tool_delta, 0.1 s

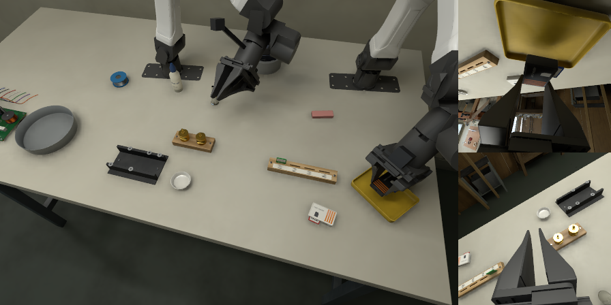R -55 451 455, -49 47 -74, -80 9 59, 14. L 292 557 272, -43 86 -28, 52 -1 -85, 34. Camera 1420, -5 83 55, 100 6 0

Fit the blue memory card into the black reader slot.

R500500500 L512502508500500499490
